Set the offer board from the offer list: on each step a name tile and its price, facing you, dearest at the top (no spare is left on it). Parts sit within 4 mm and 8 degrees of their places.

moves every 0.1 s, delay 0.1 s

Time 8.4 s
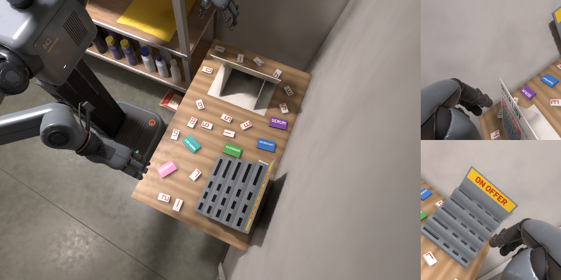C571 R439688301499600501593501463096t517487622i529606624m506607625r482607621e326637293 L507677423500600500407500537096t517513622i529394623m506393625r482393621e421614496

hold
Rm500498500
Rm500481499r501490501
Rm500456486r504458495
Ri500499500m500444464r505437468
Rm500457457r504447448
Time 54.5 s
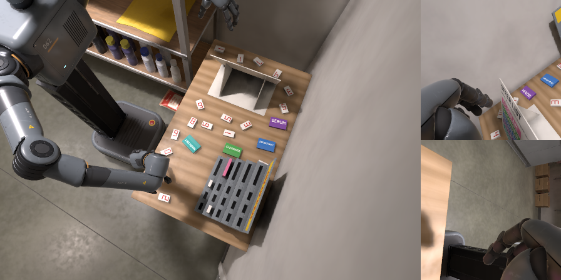C571 R433759323499579561407521471025t516518623i526575625m506543575r487540567e389662294 L507677423500600500407500537096t517513622i529394623m506393625r482393621e421614495

R502501502495468495500e516488512
R505502503494469496500
R507502503492469497500
R510503505491469499500
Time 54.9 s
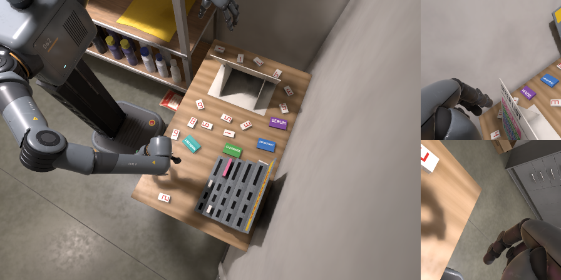C571 R434760323478584550432523430025t516518623i526575625m506543575r487540567e395657299 L507677423500600500407500537096t517513622i529394623m506393625r482393621e421613495

R513504506490469501500
R517506508489470502500
R520508511488471502500
R521510513489473502500
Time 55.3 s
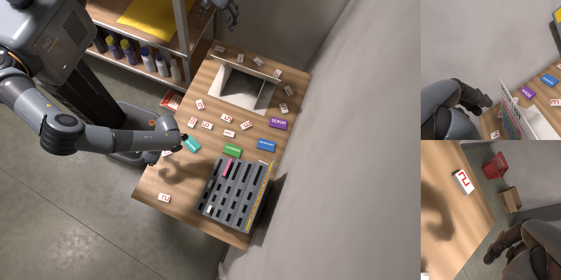C571 R439763325459588523470511405025t516518623i526575625m506543575r487540567e406656309 L507677423500600501407500537096t517513622i529394623m506393625r482393621e421613495

R522510514489475503500e525508540
R521511514490478502500e522511539
R519511514492481501500e516511533
R516511513494485501500
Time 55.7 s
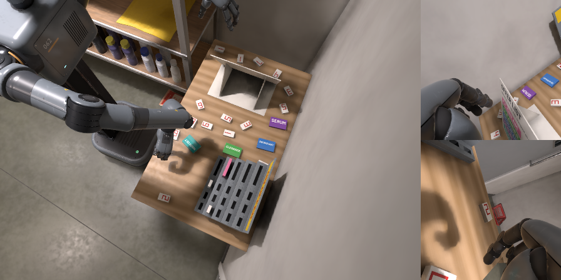C571 R448767330453588493506495400025t516518623i526575625m506543575r487540567e416660325 L507677423500600500407500537096t517513622i529394623m506393625r482393621e421614495

R513512511495488501500
R509511509496490500500
R506510506497493499500
R503506503
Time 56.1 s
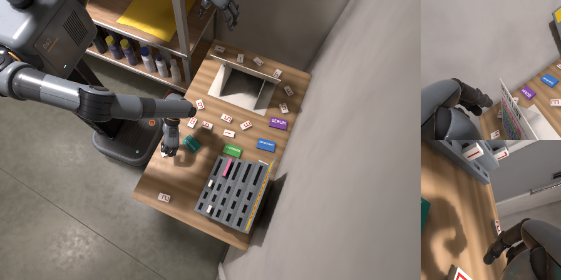C571 R453772334454586479523489403025t516518623i526575625m506543575r487540567e420665336 L507677423500600500407500537096t517513622i529394623m506393625r482393621e421613495

R501502501499499500500
hold
hold
R497509498e498508496
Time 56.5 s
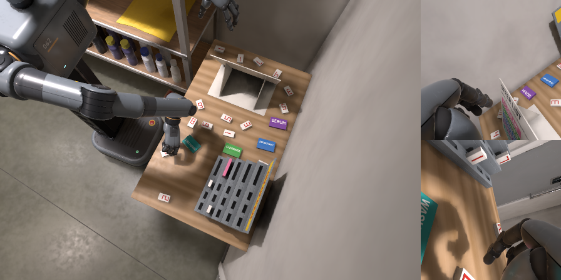C571 R454773334454586477525487404025t516518623i526575625m506543575r487540567e421667338 L507677423500600500407500537096t517513622i529394623m506393625r482393621e421613495

R495517497501499500500e497517493
R495519497
R497515498
R497510499
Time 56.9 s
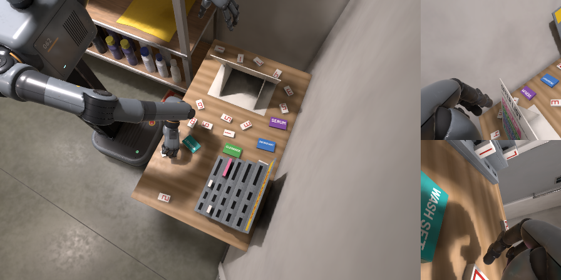C571 R452779333454586478526488404025t516518623i526575625m506543575r487540567e420672336 L507677423500600500407500537096t517513622i529394623m506393625r482393621e421613495

R499505500500500499500t501503500i500497500
R499503500t500509500i499492500
R499503500t501502500i500496500
Rt502507499i500495499m500500499r500500499
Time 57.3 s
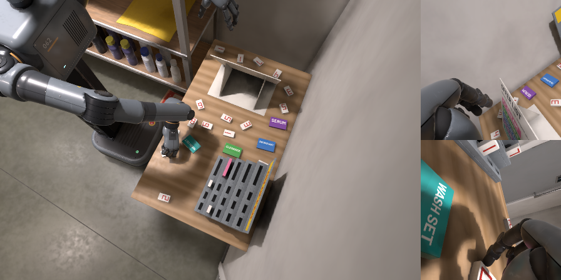C571 R452781333455586478525488404020t515521623i526570625m506543575r487540567e420674336 L507677423500600500407500537096t517513622i529394623m506393625r482393621e421613495

Rt502513498i499489497m500500497r500500497
R500498499t503520496i498483495
R500494499m500500497r500500497
R500488500t503513497i499488496m500500497r500500497
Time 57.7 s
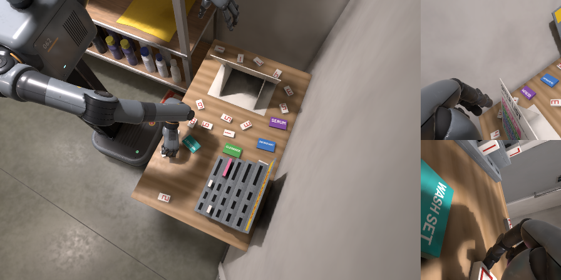C571 R452781333455586478525488404012t515526623i525566624m506543572r487540564e420674336 L507677423500600500407500537096t517513622i529394623m506393625r482393621e421613495

R500484500t503507499i500493499m500500497r500500497
R500488500t503505499i500495499m500500497r500500497
Rm500500497r500500497
Rt501506499i499493498m500500497
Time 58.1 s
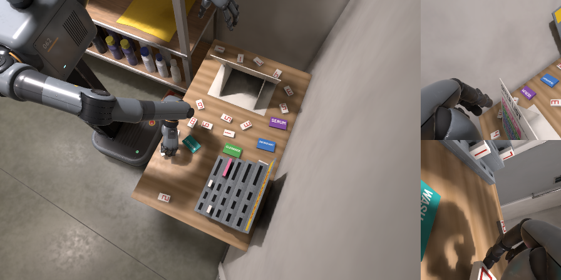C571 R452776333455587478525488404013t516526623i525567624m506544569r487540560e420669335 L507677423500600500407500537096t517513622i529394623m506393625r482393621e421613495

Rm500500497r500501497
R500499499
R502493493502501496500t501508499m500501498
R506487485504502491500m500501498r500501499
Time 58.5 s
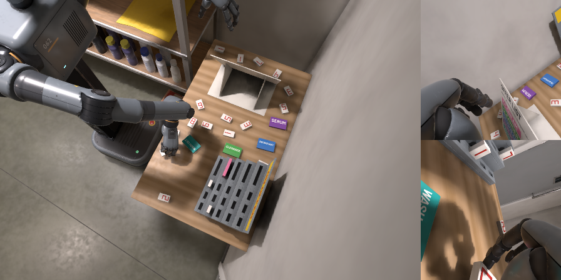C571 R452776332455587478525488404013t516525623i525566624m506544565r487541557e420669335 L507677423500600500407500537096t517513622i529394623m506393625r482393621e421613495

R509485478506504486500i499492498r500502499
R511486473507505483500i499493499
R514486469508507479500
R516485466509508476500
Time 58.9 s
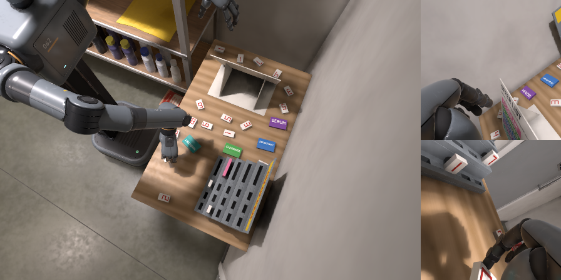C571 R457770323475596488517492402013t515526623i525567625m506545564r486543556e416660324 L507677423500600500407500537096t517513622i529394623m506393625r482393621e421613495

R516485465509510475500
R516487466508511474500
R516490469506513474500
R516492472505515475500i499492497
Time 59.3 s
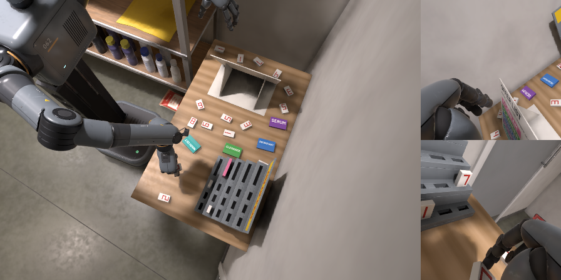C571 R465764309512599501500501400013t515526623i525567625m506545564r486543556e407652311 L507677423500600500407500537096t517513622i529394623m506393625r482393621e421613495

R515495478503518475500t502510498i499490497
R514499484500519474500t502508498i500492497
R516504487498519475500t502510498i499490498
R519507486497518476500t502512497i499489497
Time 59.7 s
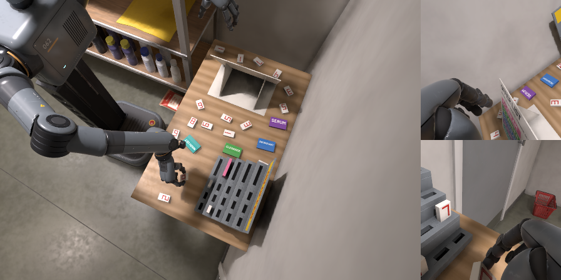C571 R473763300547588496476508403013t515526623i525566624m506545564r486543556e403652307 L507677423500600500407500537096t517513622i529394623m506393625r482393621e421613495

R522508484496517477500t502514496i499487496
R524508482496514479500t503515496i499485495
R523507483496512482500t503517495i498483494
R521507484495511485500t504517496
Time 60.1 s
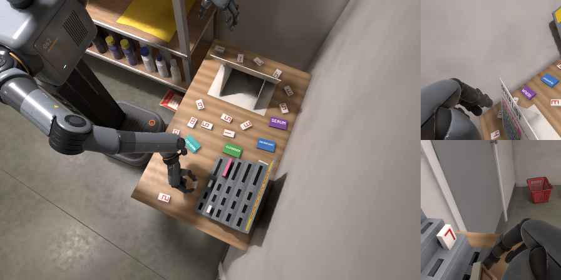C571 R484765292570568478458514410012t514526623i525566624m506545564r486543556e408662311 L507677423500600500407500537096t517513622i529394623m506393625r482393621e421613495

R518507487495509488500
R516507490496507491500
R513506493497504493500
R509506495498503496500
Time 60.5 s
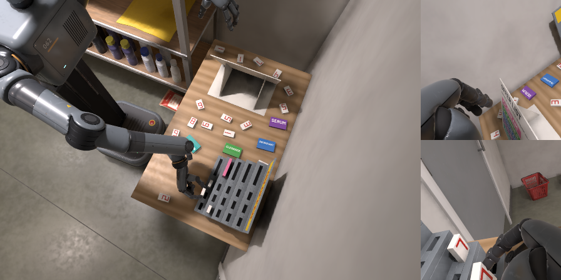C571 R492768286576555466450516415012t514527623i525566624m506545564r486543556e411673318 L507677423500600500407500537096t517513622i529394623m506393625r482393621e421613495

R504504497499502498500t504514497i499487496
Rt504512497i499488496
R499500500t504506499i500494499
hold
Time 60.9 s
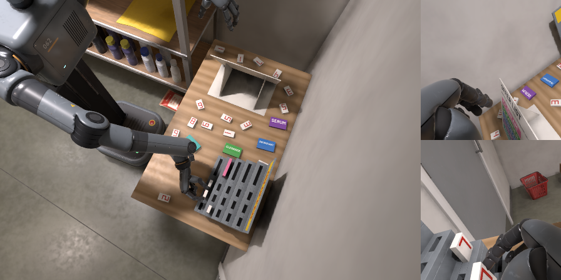C571 R494769285577552463449517416012t515526623i525566624m506545564r486543556e412678321 L507677423500600500407500537096t517513622i529394623m506393625r482393621e421613495

hold
Rt501507499i499492498
R500501500500500499500
R500502500501500498500
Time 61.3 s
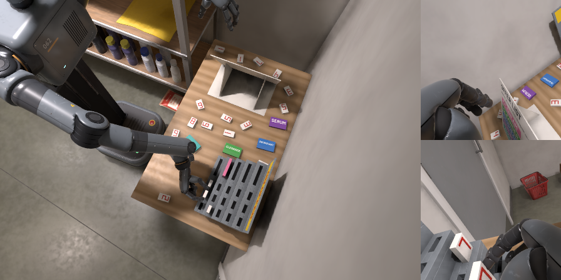C571 R494769285577552463449517416013t516526624i525567625m506545564r486543556e412678321 L507677423500600500407500537096t517513622i529394623m506393625r482393621e421613495

R499505500501501498500
R499507500
R500508501
R500506500
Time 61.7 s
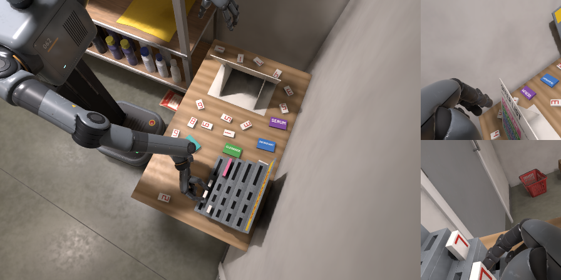C571 R493772285578550463448519416013t515526624i525567625m506545564r486543556e412680321 L507677423500600500407500537096t517513622i529394623m506393625r482393621e421613495

R500505500
R499504500
R499503500
hold
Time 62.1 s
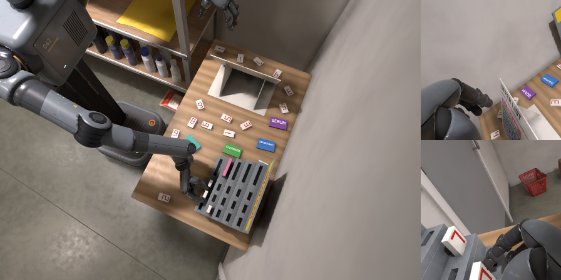C571 R493774285578551463449519416013t515525624i525566625m506545564r486543556e412682322 L507677423500600500407500537096t517513622i529394623m506393625r482393621e421613495

R500501500
hold
hold
R500502500
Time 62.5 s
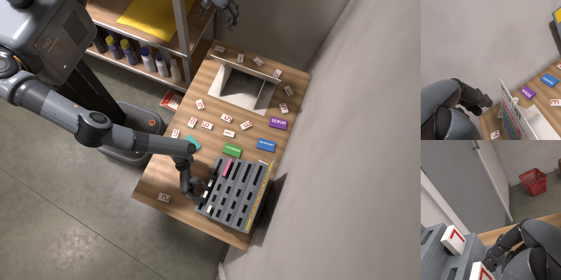C571 R493774285578551463449519416013t515525624i525566625m506545564r486543556e412683323 L507677423500600500407500537096t517513622i529394623m506393625r482393621e421613495

R500504500
R499505500
R500503500t501506499i500495499
R500501500t500502500i500498500
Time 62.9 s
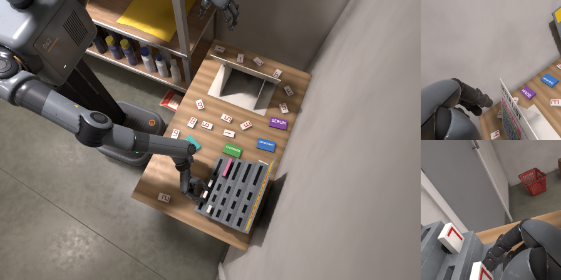C571 R493776285578551463448519416013t515525624i525566625m506545564r486543556e412684323 L507677423500600500407500537096t517513622i529394623m506393625r482393621e421613495

R499500499t500499500i500501500
R499499499t500499500i500501500
R499497500t500498500i500502500
R495493502t500498500i500503500
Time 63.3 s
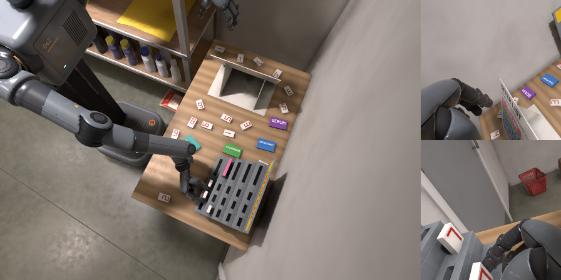C571 R493776285578551463449519416016t515524624i525568625m506545564r486543556e412684323 L507677423500600500407500537096t517513622i529394623m506393625r482393621e421613495

R490489504t500496500i500504500
R486484508m500500502r500499502
R484479513500501499500t501498500m500500506r500498506
R486473517501501498500m500498507r500497506
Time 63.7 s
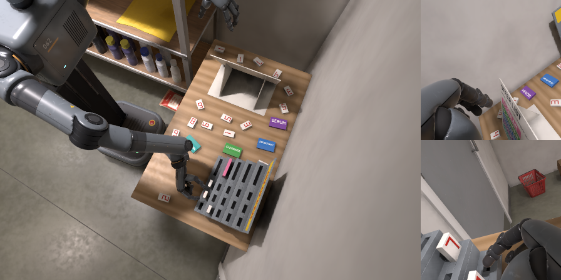C571 R489770287578550463449519416021t515520624i526572625m506545565r486543557e411677319 L507677423500600500407500537096t517513622i529394623m506393625r482393621e421613495

R490469518501500497500m500499507r500498507
R500469512502499498500t501500500m500500505r500499505
R507471506503498500500m500501504
R507474503r500500502e497477497
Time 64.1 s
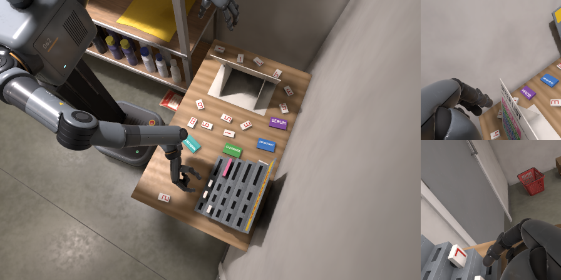C571 R486757293580549465450522417021t516520624i526572625m506543573r487540565e410665315 L507677423500600500407500537096t517513622i529394623m506393625r482393621e421613495

R503479505501500501500
R500488504
hold
R500500500
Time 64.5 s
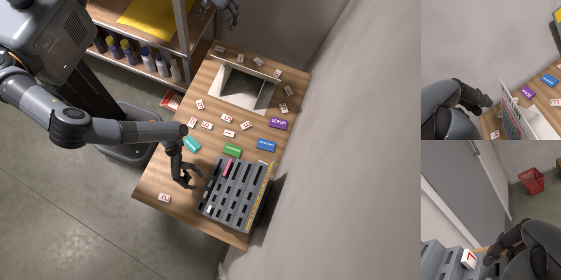C571 R487750295579550466450523417021t517520624i526572625m506544575r487540566e410657314 L507677423500600500407500537096t517513622i529394623m506393625r482393621e421614495

hold
hold
B499500493
B498500482
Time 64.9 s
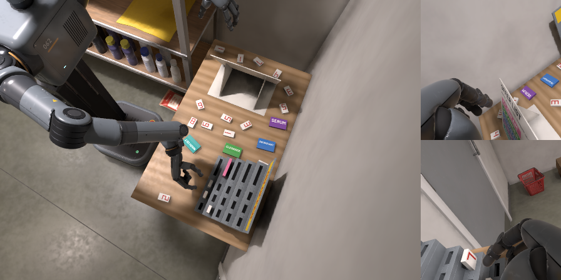C571 R487750295579550466450523417021t517520624i526572625m506544575r487540566e410657314 L507677423500600500407500537096t517513622i529394623m506393625r482393621e421614495

B496500467
R498500498 L498499497 B494500454
R497500497 B492500443
L498499497 B491500435
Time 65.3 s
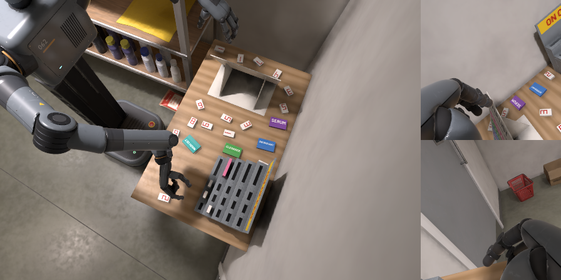C571 R472750282575550458441523422021t517520624i526572625m506544575r487540566e400657310 L505677407500600500411500546096t517513622i529394623m506393625r482393621e425614490

B491501429
R499499500 B490501425
B490501423
L500500500 B490501423
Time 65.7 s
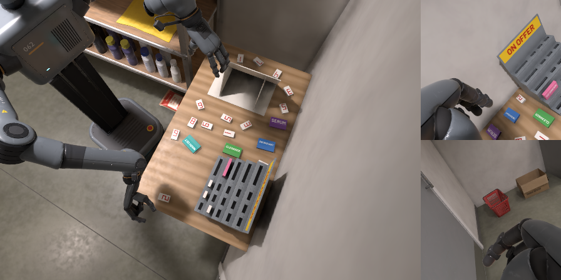C571 R437750261565550443426523436021t517520624i526572625m506544575r487540566e373657304 L496677376500600500423500564096t517513622i529394623m506393625r482393621e436613474

B490501426
B490501430
B492501438
B493501448
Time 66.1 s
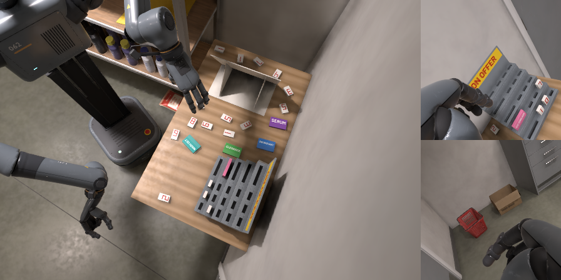C571 R398750248551550430414523454021t517520624i526572625m506544575r487540566e345657303 L480677347501600500438500579096t517513622i529394623m506393625r482393621e443613456

R502500501 L501500502 B495500460
B496500473
R503500501 B498500485
R503500501 L503500502 B502500497
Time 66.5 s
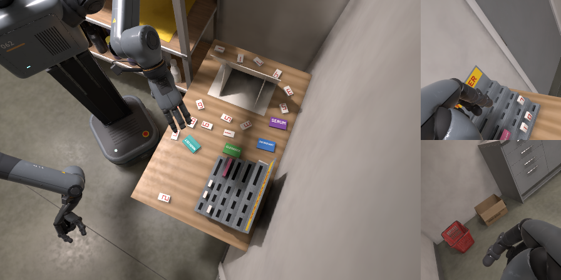C571 R378750244543550425410523463021t517520624i526572625m506544575r487540566e328657306 L470677335501600500448500585096t517513622i529394623m506393625r482393621e445613445

L502500502 B509500505
B519500510
B530501514
B539501518
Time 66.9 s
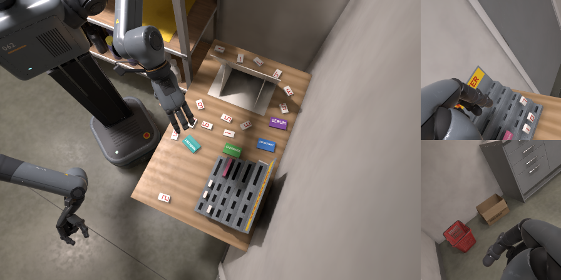C571 R384750241544550426410523462021t517520624i526572625m506544575r487540566e331657303 L474676334501600500446501584096t517513622i529394623m506393625r482393621e447614443

B547501521
R502501498 B553501523
B558502527
B561502529
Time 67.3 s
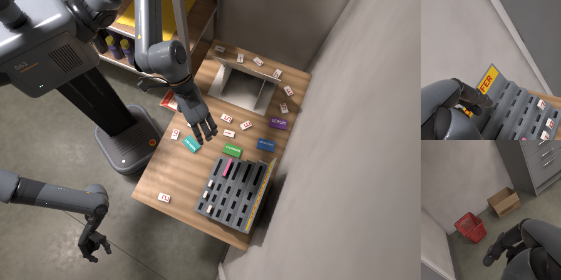C571 R408750226549550429413523456021t517520624i526572625m506544575r487540566e349657286 L492677324501600500441500581096t517513622i529394623m506393625r482393621e456614433

R501500501 L501500501 B564502529
B563502528
B561502528
B557502526
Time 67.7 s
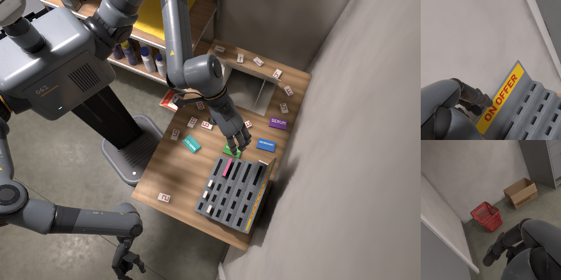C571 R440751211555550434417523449021t517520624i526572625m506544575r487540566e376657265 L515677316500600500434500575096t517513622i529394623m506393625r482393621e470614421

B552501523
B545501520
B536501516
R497498501 B527501512
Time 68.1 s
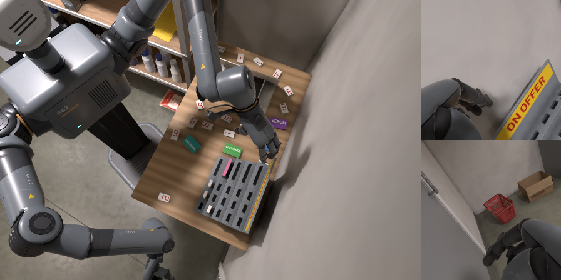C571 R467751200560551438421523443021t517520624i526572625m506544575r487540566e400657250 L534677310500600500429500570096t517513622i529394623m506393625r482393621e482614412

B517500506
B507500502
hold
hold
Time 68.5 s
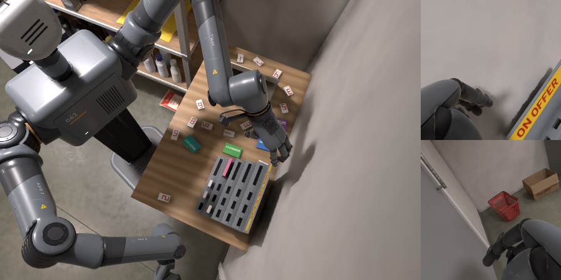C571 R473751197560551438422523442021t517520624i526572625m506544575r487540566e408657244 L540677308500600500428500569096t517513622i529394623m506393625r482393621e487614408

hold
hold
hold
hold
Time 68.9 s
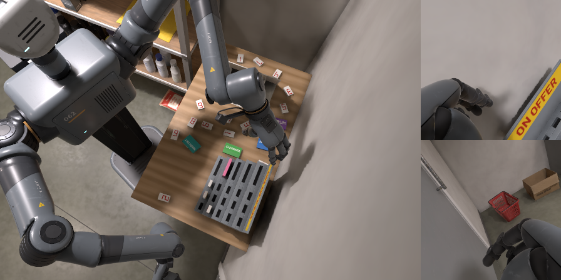C571 R473750198561550439422523442021t517520624i526572625m506544575r487540566e408657244 L539677309501600500428500569096t517513622i529394623m506393625r482393621e486614409

hold
hold
hold
R500498504502497503500t500498500i500502500 L496506503499501501500e505507508
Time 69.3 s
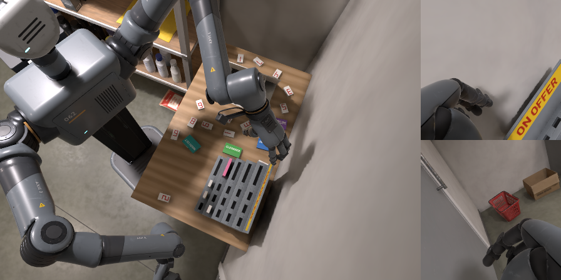C571 R473750198561550439422523442021t517520624i526572625m506544575r487540566e408657244 L539677309501600500427500569096t517513622i529394623m506393625r482393621e486614409

R499496508505493506500t500497500i500503500 L493513507499501502500e509514515
R497496514507490509500 L491520514502501506500e509515514
R494498520509488511500 L490525521505501510500
R492501526510486513500 L490530525508500515500
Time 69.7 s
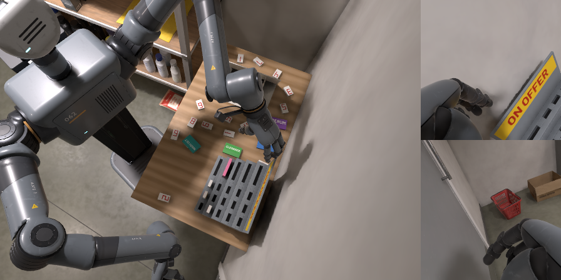C571 R472750203561561450427520435025t517518624i526575625m506544575r487540566e406653243 L536683313494600502429495570096t517513622i529394623m506393625r482393621e489618413

R491504531510484515500 L490533529510500518500
R491508536510485518500 L490535531510501521500
R491510539509487520500 L491537534509502522500
R492512541508489522500 L492538534508502520500
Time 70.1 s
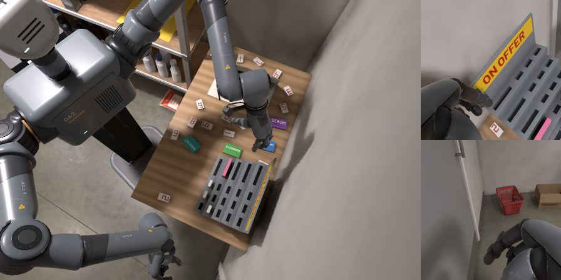C571 R468752217553581473438515423026t517517624i526575625m506544575r487540566e402647242 L530698326467593515435466568096t517513622i529394623m506393625r482393621e492623416

R492513541508490523500 L492538534507502517500
R492515542508492523500 L493537531506503514500
R492515541508494523500 L494535527505503511500
R492515540508496524500 L495531523504502508500
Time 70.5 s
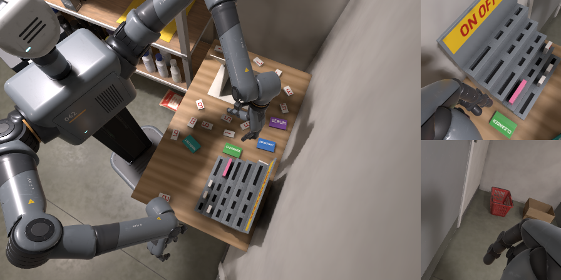C571 R463759236525596489446504416026t517517624i526575625m506544575r487540566e407648245 L527714341447581526448445566096t517513622i529394623m506393625r482393621e496628416

R492515541508497524500 L495527520503502506500
R492515542508497524500 L496523517502501504500
R492514542508497524500 L497518514502501502500
R493512541507497521500 L498510508
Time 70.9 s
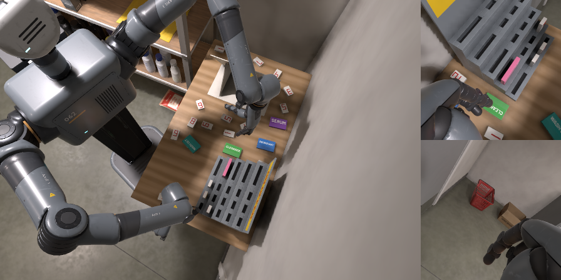C571 R459765254490599501450496413026t517517624i526575625m506544575r487540566e417655251 L525725349441575530455438565096t517513622i529394623m506393625r482393621e497630415

R494510538507498519500
R496509534506498517500 L500500500500500500500
R497508531505498514500
R498507528503498511500
